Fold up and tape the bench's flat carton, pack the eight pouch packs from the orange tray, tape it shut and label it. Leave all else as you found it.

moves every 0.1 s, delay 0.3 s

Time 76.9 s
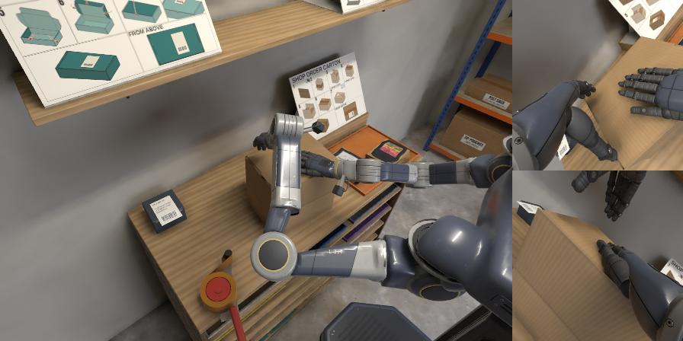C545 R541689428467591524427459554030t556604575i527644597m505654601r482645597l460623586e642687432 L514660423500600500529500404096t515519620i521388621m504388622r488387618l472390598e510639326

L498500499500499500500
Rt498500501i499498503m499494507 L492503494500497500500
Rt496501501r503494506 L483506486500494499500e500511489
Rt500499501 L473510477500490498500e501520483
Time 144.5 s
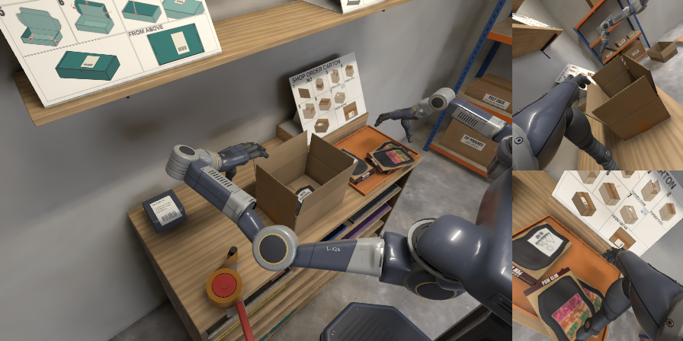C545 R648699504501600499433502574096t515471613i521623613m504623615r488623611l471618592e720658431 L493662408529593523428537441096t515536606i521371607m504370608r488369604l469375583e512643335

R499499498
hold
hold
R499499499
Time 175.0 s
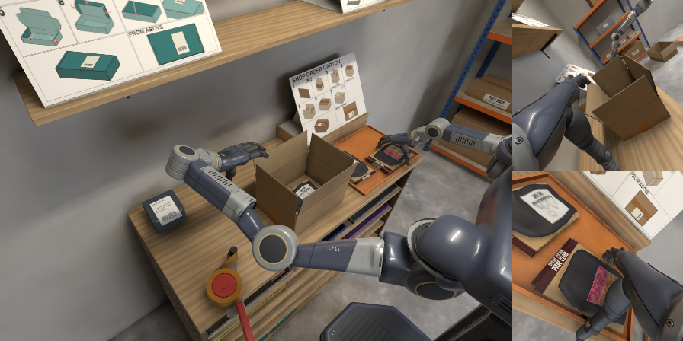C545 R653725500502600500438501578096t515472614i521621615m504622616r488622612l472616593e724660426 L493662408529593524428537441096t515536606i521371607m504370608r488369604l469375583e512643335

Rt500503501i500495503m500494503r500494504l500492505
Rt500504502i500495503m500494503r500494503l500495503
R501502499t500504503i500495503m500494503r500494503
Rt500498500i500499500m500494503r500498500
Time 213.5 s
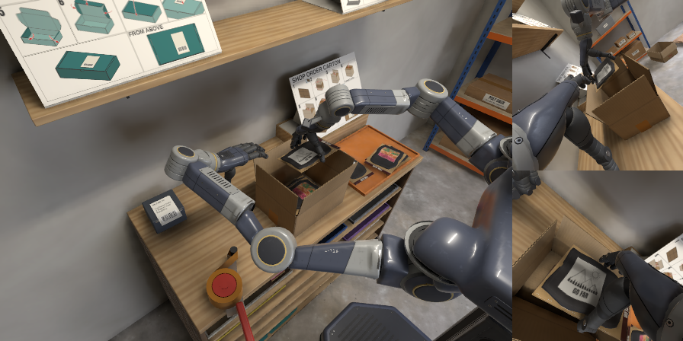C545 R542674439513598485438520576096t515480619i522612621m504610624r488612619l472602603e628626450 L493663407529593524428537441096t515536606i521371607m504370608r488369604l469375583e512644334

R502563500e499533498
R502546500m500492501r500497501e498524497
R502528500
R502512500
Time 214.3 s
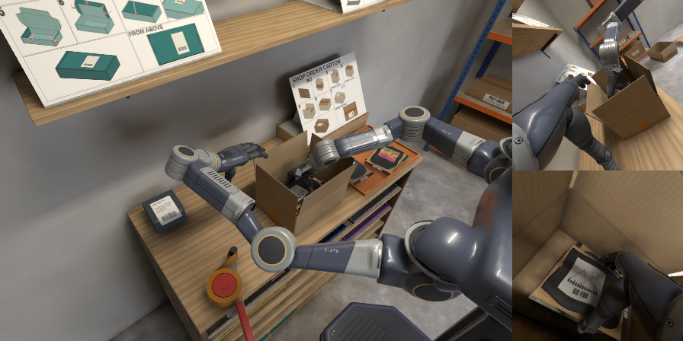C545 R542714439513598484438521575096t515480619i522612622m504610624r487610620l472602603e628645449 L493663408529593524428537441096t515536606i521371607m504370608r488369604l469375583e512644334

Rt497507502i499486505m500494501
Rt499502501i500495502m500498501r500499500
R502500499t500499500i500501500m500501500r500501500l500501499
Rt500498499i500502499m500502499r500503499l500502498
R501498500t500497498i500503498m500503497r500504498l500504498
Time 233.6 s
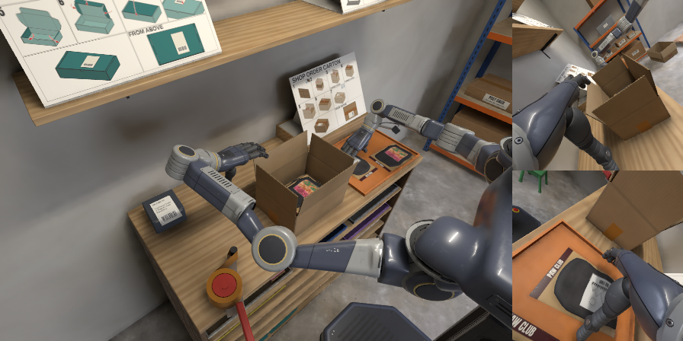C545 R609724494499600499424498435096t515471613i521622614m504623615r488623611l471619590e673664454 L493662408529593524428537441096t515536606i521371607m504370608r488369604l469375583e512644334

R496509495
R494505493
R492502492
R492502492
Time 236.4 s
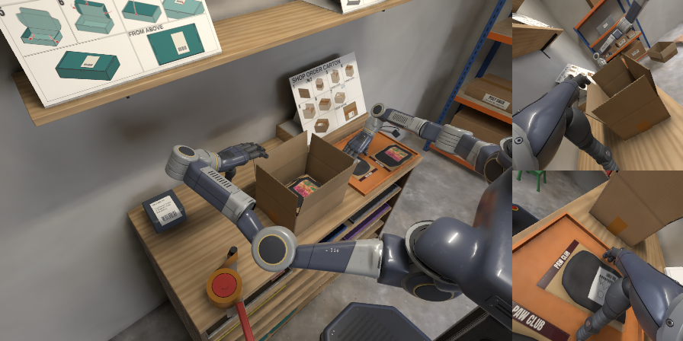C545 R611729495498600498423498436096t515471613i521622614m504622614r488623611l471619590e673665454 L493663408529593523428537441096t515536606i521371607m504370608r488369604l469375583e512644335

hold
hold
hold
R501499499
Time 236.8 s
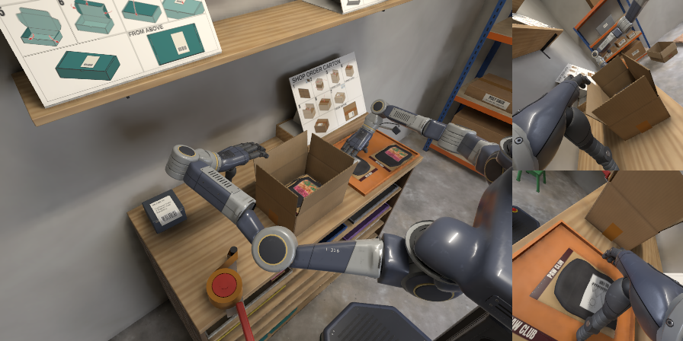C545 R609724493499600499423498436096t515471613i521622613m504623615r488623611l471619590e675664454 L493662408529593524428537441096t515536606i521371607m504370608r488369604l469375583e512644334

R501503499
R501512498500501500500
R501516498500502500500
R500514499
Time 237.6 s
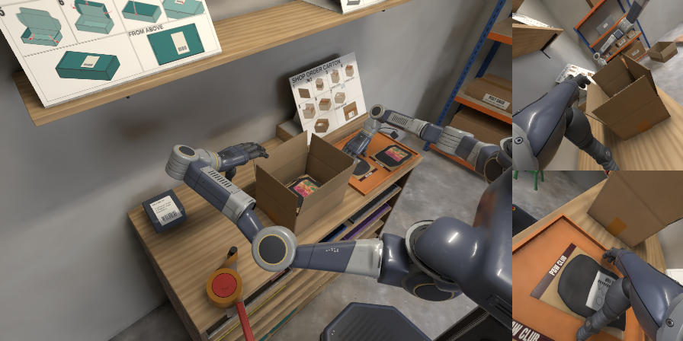C545 R609731493499600498422498438096t515471613i521622613m504623615r488623611l471619590e673667453 L493663408529593524428537441096t515536606i521371607m504370608r488369604l469375583e512644334

hold
Rt500504503i500495504m500494504r500494504l501495505
hold
Ri500494504m500495504r500494504l500495505
Rt500503502i500494504m500494504r500495503l500495504
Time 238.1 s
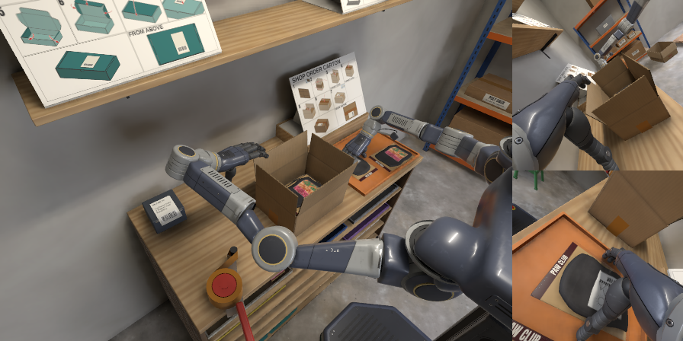C545 R609731493499600499422498438096t515472614i521621614m504622616r488622612l472618591e673667453 L493662408529593524428537441096t515536606i521371607m504370608r488369604l469375583e512644334

Ri500494504m500493504r500495503l500495504
Rt500503502i500495503m500492504r500495503l500495503
Rt500505502i500493504m500491504r500496503l500496503
Rt500506503i500493504m500491504r500496503l500495503
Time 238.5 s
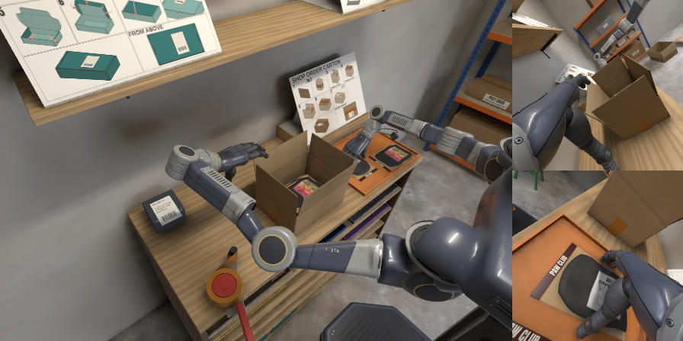C545 R609730493498600499422498437096t515475616i521615619m504619619r488615617l472612597e673667453 L493662408529593524428537441096t515536606i521371607m504370608r488369604l469375583e512644334

Rt500501500i500498501m500490504r500495502l500496503
Ri500498500m500490504r500493501l500496503
Rm500489504r500498500
R503502500r500501500l500498501
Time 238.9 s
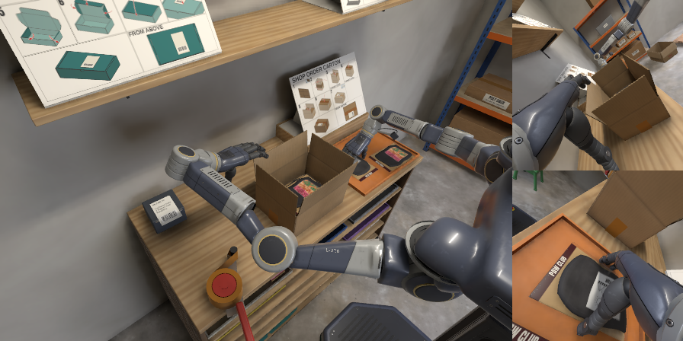C545 R609730492498600498422497437096t515477617i521612622m504617621r488610621l472605601e673667453 L493662408529593524428537441096t515536606i521371607m504370608r488369604l469375583e512644335

Rm500488503r500502500
Ri500499500
R503502500
hold
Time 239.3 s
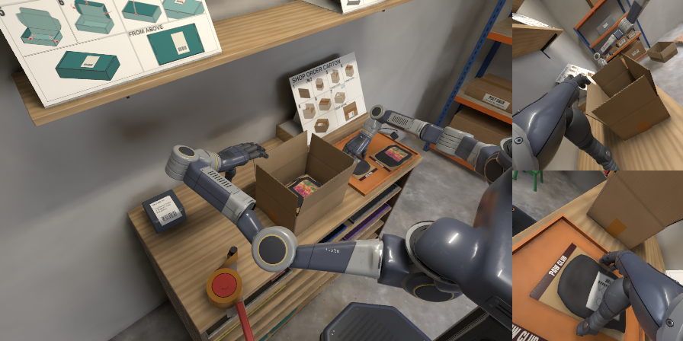C545 R608730492497600498422497437096t516477617i521611621m504616623r488610620l472602603e673667453 L493663408529593524428537441096t515536606i521371607m504370608r488369604l469375583e512644335

Ri500501500
Rm500494501r500498501l500504498
Rt500505502i500497501m500493501
Rt500510504i500494502m500491502r500496501l500502499
R502501500t500512504i500494502m500490502r500496501l500499501
Rt499510503i500494502r500495501
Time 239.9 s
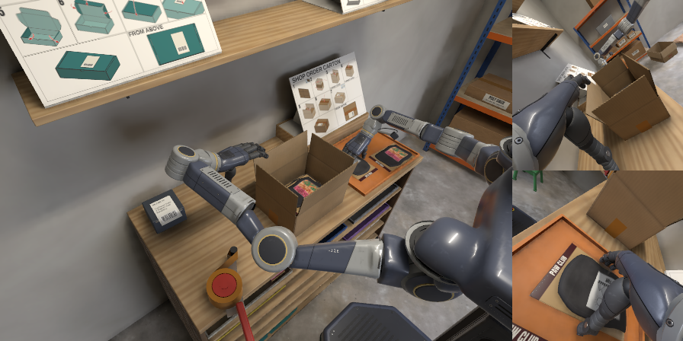C545 R609730492497600498422497437096t515477617i521613621m504615623r488611620l472603603e673667453 L493662408529593524428537441096t515536606i521371607m504370608r488369604l469375583e512644335

R502502500t498507502i500492503
Ri500491503
hold
hold
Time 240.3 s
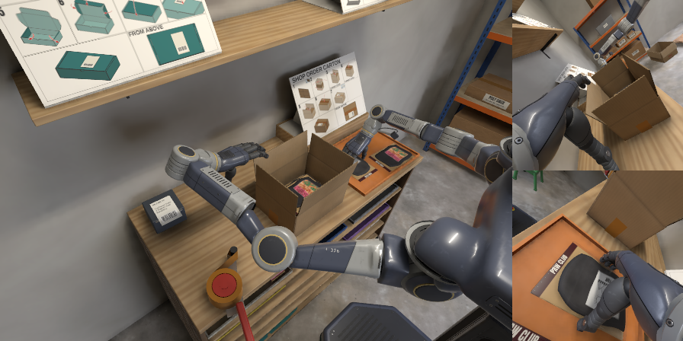C545 R609730493498600498422497437096t516482619i521613620m504613622r487611620l472604602e673667453 L493662408529593524428537441096t515536606i521371607m504370608r488369604l469375583e512644335

R502501500
R502495500t497506502
R502475500
R501457500t496507501m501495501
R501466499
R501487498
hold
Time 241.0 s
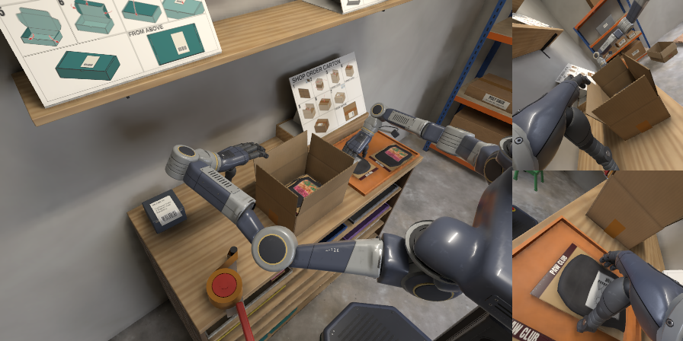C545 R609725493499600499422498437096t516480619i521612621m504611623r487610620l472604602e675665454 L493663408529593523428537441096t515536606i521371607m504370608r488369604l469375583e512644335

hold
hold
hold
R495476497499513501500e513494500
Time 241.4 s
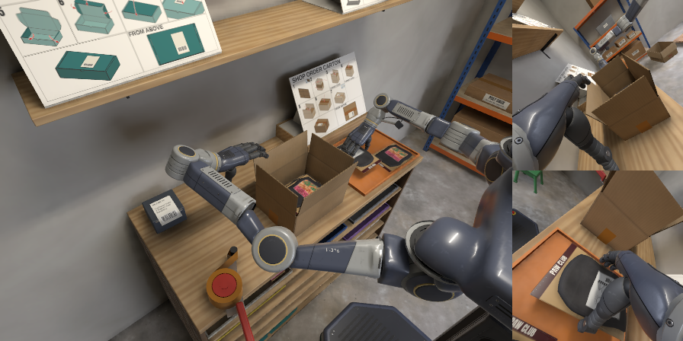C545 R609717493499600499422498438096t515481619i521612621m504611623r487610620l472604602e677663455 L493662408529593524428537441096t515536606i521371607m504370608r488369604l469375583e512644334

R490452495498525501500e526490498
R489443493498530501500t498506502i500492503m500496501r501494502e526489498
R487445492498530501500e521486499
R485448492497530500500
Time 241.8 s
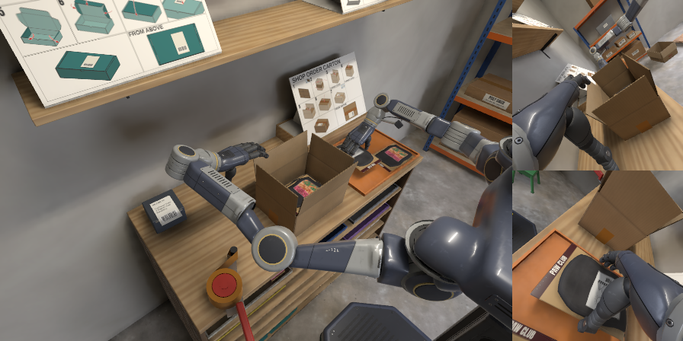C545 R607710493498600498414497448096t515481619i521612621m504611623r487610620l472604602e683660454 L493663408529593523428537441096t515536606i521371607m504370608r488369604l469375583e512644334

R483450491497530500500
R480453488498530500500
R477456485497530499500e499468507
R473461479497529498500
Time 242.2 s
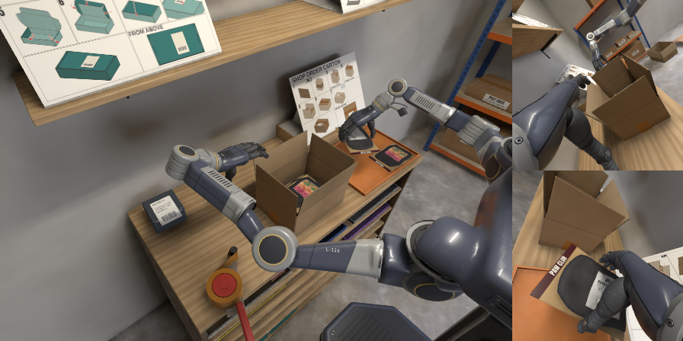C545 R601687489497600496400496491096t515480619i521611621m504611623r488610620l472604602e691653454 L493662408529593524428537441096t515536606i521371607m504370608r488369604l469375583e512644335

R467467473497527497500
R460477467498523496500
R455486461498519495500e454466509
R449492454498516495500e442466505
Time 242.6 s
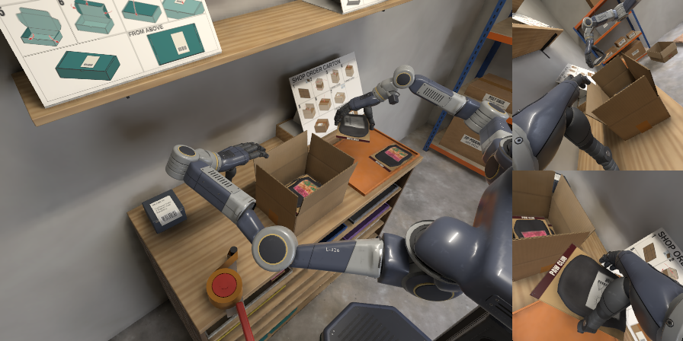C545 R590669482497600494406499534096t515480619i521611621m504611623r488610620l472604602e687638458 L493662408529593523428537441096t515536606i521371607m504370608r488369604l469375583e512644335

R445495449499515495500e430471499
R444496447499515494500e424479492
R446497449498514494500e422483483
R453505455499512495500e431491478
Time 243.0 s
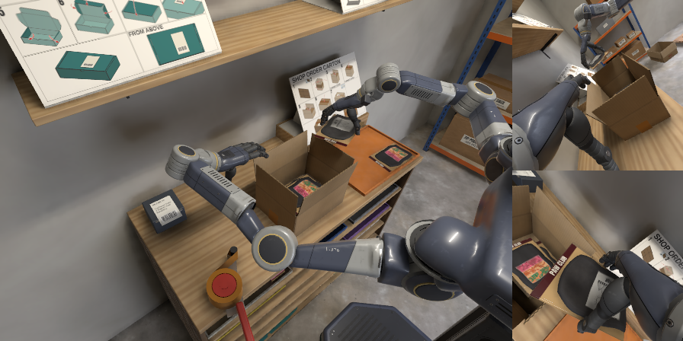C545 R572663467502600492418506556096t515480619i521611621m504611623r488610620l472604602e671627460 L493663408529593523428537441096t515536606i521371607m504370608r488369604l469375583e512644335

R462515464500510497500e445501478
R477533477499506498500e467513487
R490550489499503499500t499506502i500492503m499497501r500493502e484525496
R499560497e494529501
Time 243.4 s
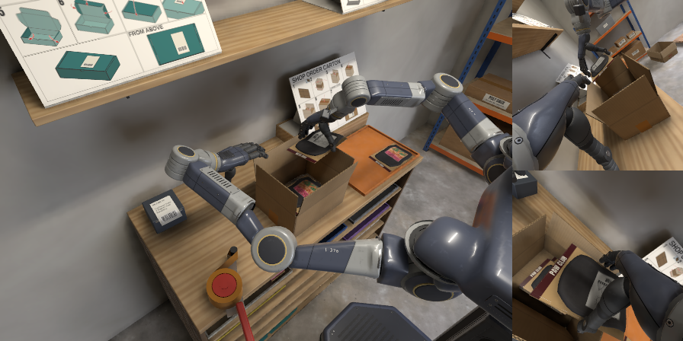C545 R549663445509599489432514572096t515480619i521611621m504611623r488610620l472604602e639619453 L493663408529593524428537441096t515536606i521371607m504370608r488369604l469375583e512644334

R502563499e498530502
R502561500
R501557499
R501543499
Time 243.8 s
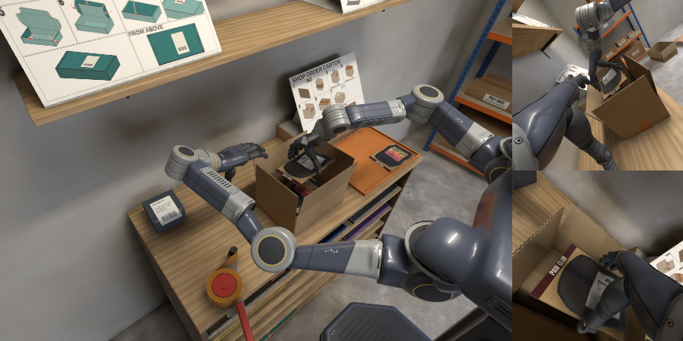C545 R542683439511599488437517576096t516480619i521611621m503611623r487610620l472604602e629628450 L493663408529593524428537441096t515536606i521371607m504370608r488369604l469375583e512644334

R502527500e498512498
R502512500e499504499
hold
hold
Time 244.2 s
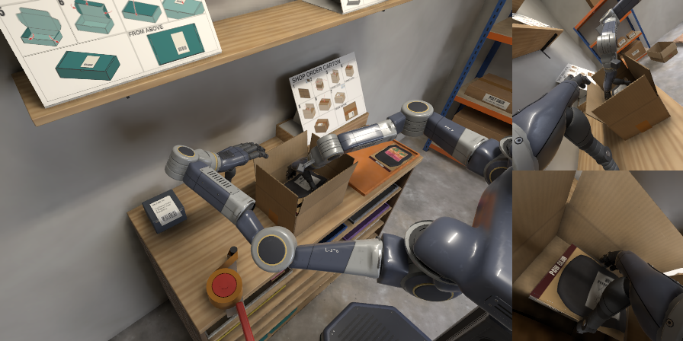C545 R542707439511599488437517576096t516480619i521611621m503611623r487609620l472604602e628641450 L493663408529593524428537441096t515536606i521371607m504370608r488369604l469375583e512644334

hold
R502500500t497507502i500491503m501497501r501494502
hold
Rt498503501i500496501m500499500r501497501
Rt501500500i500501500m499500500r499500500
R502501500t500498499i500502499m499501499r500501499l500502499
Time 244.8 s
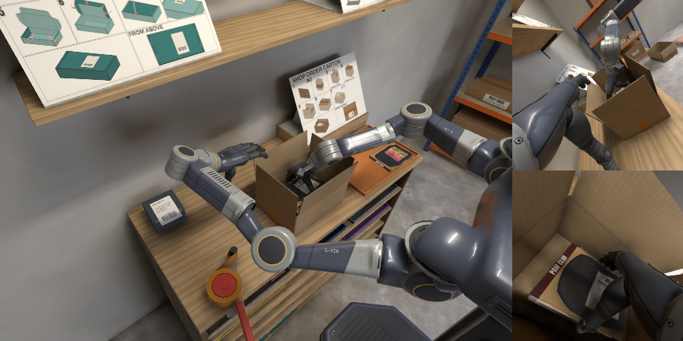C545 R542711439511599488437516576096t516480619i521611621m504611623r487609621l472604602e628641450 L493663408529593524428537441096t515536606i521371607m504370608r488369604l469375583e512644334

R501500500t500497498i500502498m500503498r500503498l500503498
R501496500t500497497i500503497m500504497r500504498l500504497
R501491500t499495496i500507495m500509494r500511493l500510492
R502480500t498494496i500508495m500509493r500510492
R501465499t499496497r500507494
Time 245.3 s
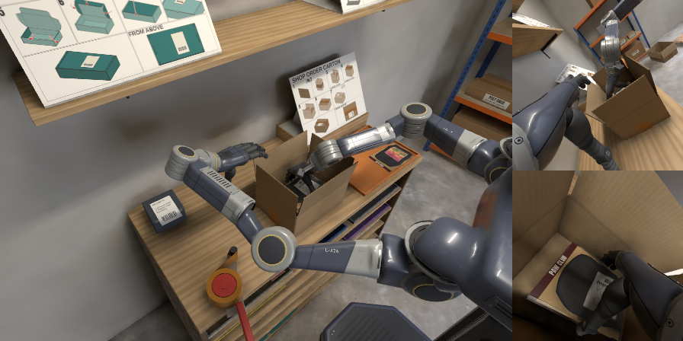C545 R542711439511599488437516576096t516477617i521613619m503613622r487612619l472606601e628642450 L493663408529593524428537441096t515536606i521371607m504370608r488369604l469375583e512644334

R501449499m501503498l499504496e500474501 Le501499503
R501434500i500501499l499504496e499466499
R503426501e501464498
R506427503500500500500e503465497
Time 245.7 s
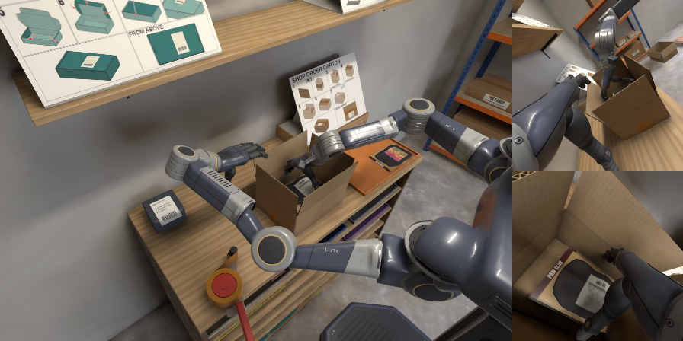C545 R542700439511599488437516576096t515470613i521622614m503623615r487623611l473614595e629638450 L493663408529593524428537441096t515536606i521371607m504370608r488369604l469375583e512644334

R516442512500500501500l499504497
R531463526501501503500
R545483540501501504500l499503497e550496519
R554496549501501504500e564505520
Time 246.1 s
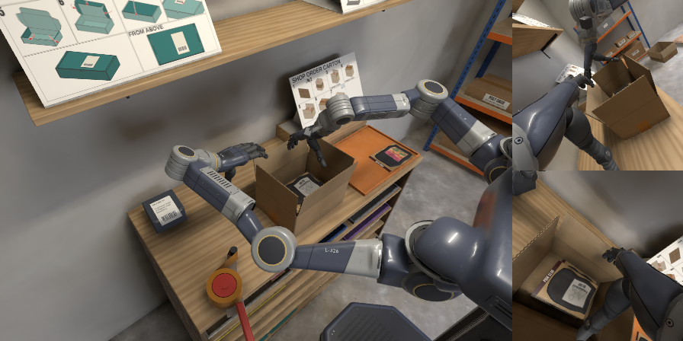C545 R543669440510599488437515576096t515470612i521622613m504623615r487623611l472615594e630622450 L493663408529593524428537441096t515536606i521371607m504370608r488369604l469375583e512644335

R559501551501501505500e569509515
R559503551501501505500e570512508
R560505549501501505500e567516501
R560507545502501504500e564519495
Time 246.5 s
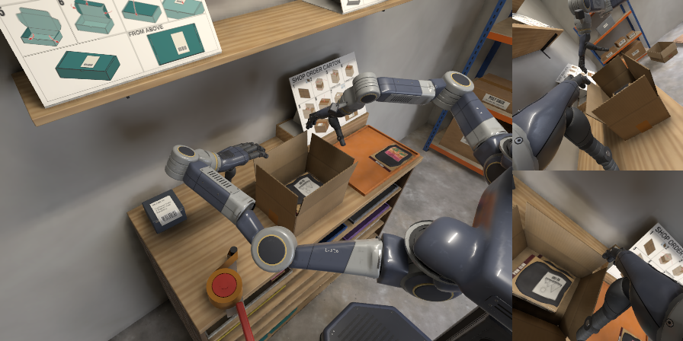C545 R563663458504599490437510577096t515470612i521622613m504623615r487623611l471619590e651619457 L493662408529593524428537441096t515536606i521371607m504370608r488369604l469375583e512644335

R563513539502501503500e560522489
R566520532501502502500e558524483
R568525525501502501500e557526477
R569528521502501500500e553525471
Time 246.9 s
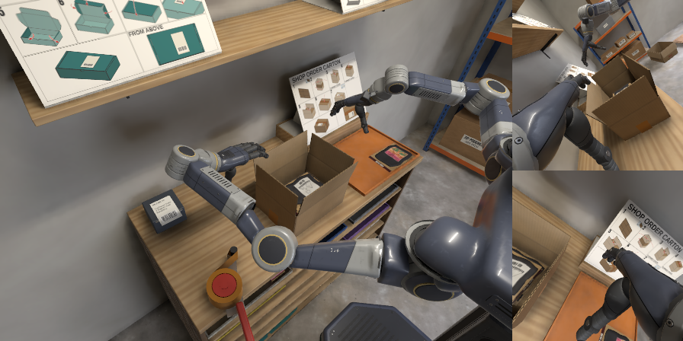C545 R592666481496600493438503578096t515470612i521622613m504623615r487623611l471619590e689628457 L493662408529593524428537441096t515536606i521371607m504370608r488369604l469375583e512644335

R568530520502501500500e546524468
R566533520502502499500e540526466
R561537522502502499500e529528469
R555543525503502498500e520525474
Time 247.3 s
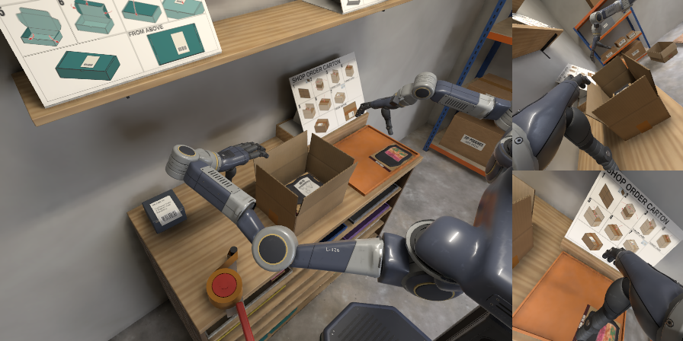C545 R622679492495600495440501580096t515470612i521622613m504623615r487623611l471619590e713639444 L493662408529593524428537441096t515536606i521371607m504370608r488369604l469375583e512644335

R551548527503503497500
R548552528504503497500
R536541522503502497500
R517519509
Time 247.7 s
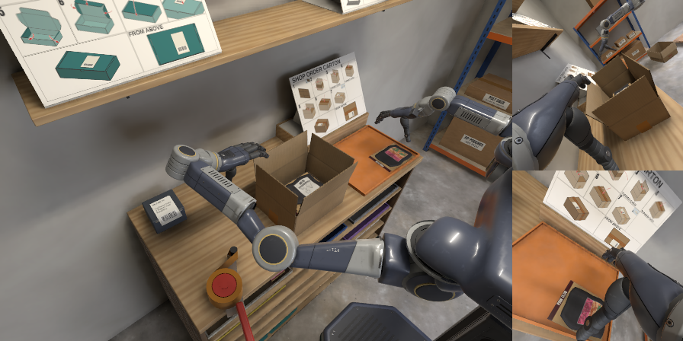C545 R647697503497600499442499582096t515470612i521622613m504623615r487623611l471619590e723651432 L493662408529593524428537441096t515536606i521371607m504370608r488369604l469375583e512644335

hold
R500498498501500500500
hold
hold
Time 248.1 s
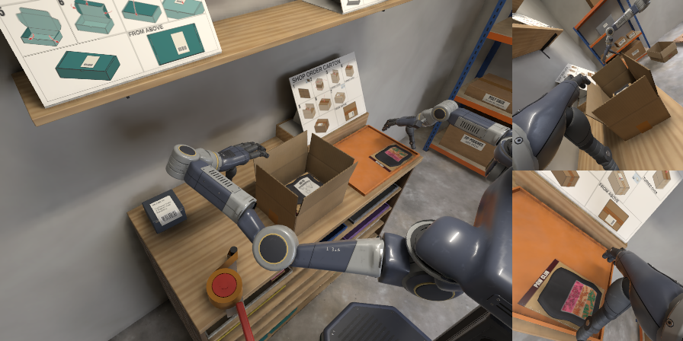C545 R656709510499600501444499583096t515470612i521622613m504623615r487623611l471619590e724657429 L494662408529593523428537441096t515536606i521371607m504370608r488369604l469375583e512644335

hold
hold
R499499500
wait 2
R500499499
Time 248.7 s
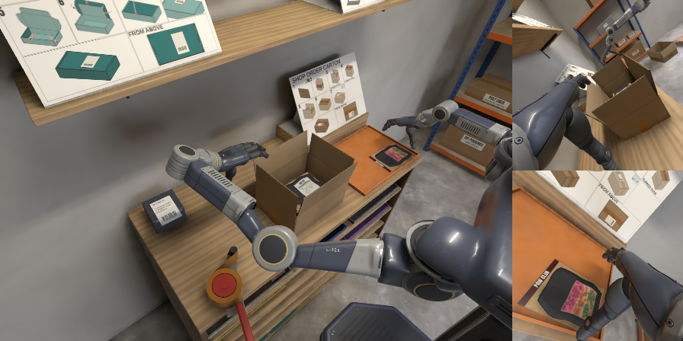C545 R656708509499600502444498583096t515470612i521622613m504623615r487623611l471619590e724657428 L493662408529593523428537441096t515536606i521371607m504370608r488369604l469375583e512644335

hold
R500503498e499498502
R499521496e498507499
R498539494e495519496
R497544494e493523495
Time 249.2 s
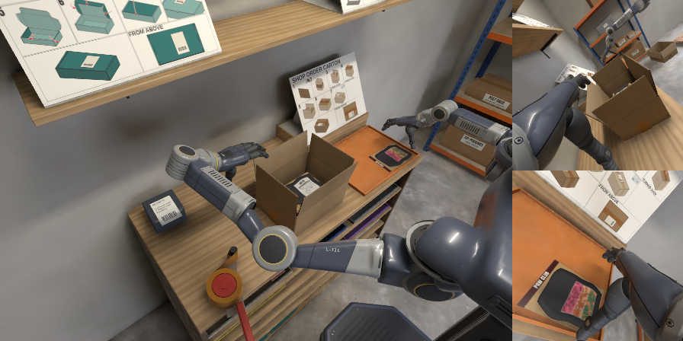C545 R656708510499600502444498583096t515470612i521622613m504623615r487623611l471619590e723657429 L493662408529593524428537441096t515536606i521371607m504370608r488369604l469375583e512644335

R497538495e493519496
R498527497
R499517500
R498509503
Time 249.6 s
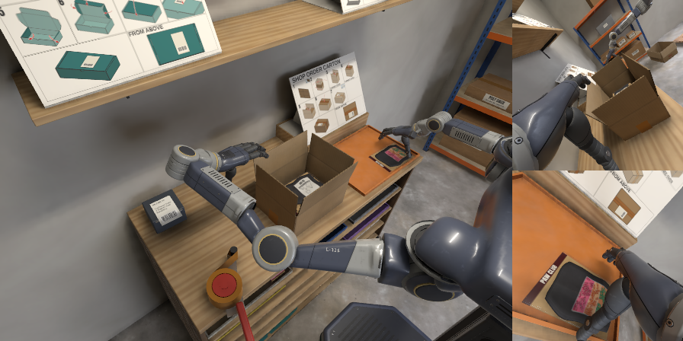C545 R655724508499600502444498583096t515470612i521622613m504623615r487623611l471619590e721665427 L493662408529593524428537441096t515536606i521371607m504370608r488369604l469375583e512644335

R497506504t500503502
R495505507
R493505510t500505504
R493503511t500504503
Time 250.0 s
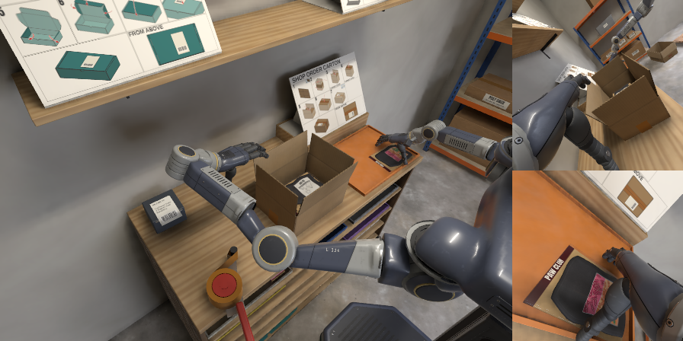C545 R654730508500600501444499583096t515467611i521622613m504623615r487623611l471619590e720667428 L493662408529593524428537441096t515536606i521371607m504370608r488369604l469375583e512644335

R494501510t500505503
R495501507
R497501504t500505502
R500496500
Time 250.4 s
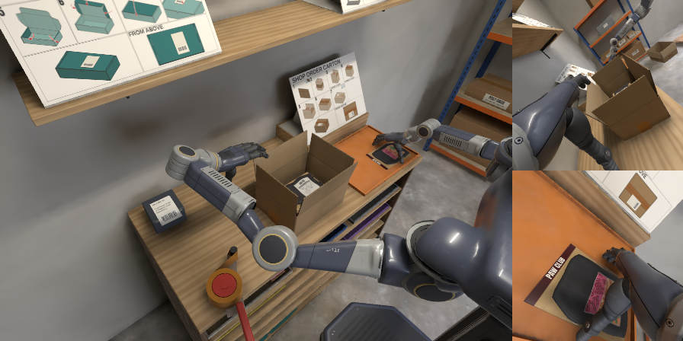C545 R651731512500600500444500583096t515469612i521622613m504623615r487623611l471619590e716667431 L493663408529593524428537441096t515536606i521371607m504370608r488369604l469375583e512644335

R503490496
R506483492t500501501e510492495
R506480490t500498499
R504487493t500497499
